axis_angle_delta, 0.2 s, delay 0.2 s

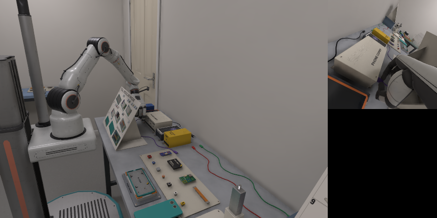R 536 214 34, 1 -2 -100, -7 -100 2, 2, tips 26 50 155, 26 81 156, 9 64 89, -15 61 80, -31 60 72. Base. Camera 96 -1029 590, 42 84 -33, 90 -44 4

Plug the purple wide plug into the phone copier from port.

position: 0.5 0.0 0.0; gripper: 0.0; thumb: 0.2 1.2 -0.5; index: 0.2 -1.0 -0.5; middle: 0.0 0.0 0.0; ring: 0.0 0.0 0.0; little: 0.1 0.0 0.0
base: 0.0 0.0 0.0
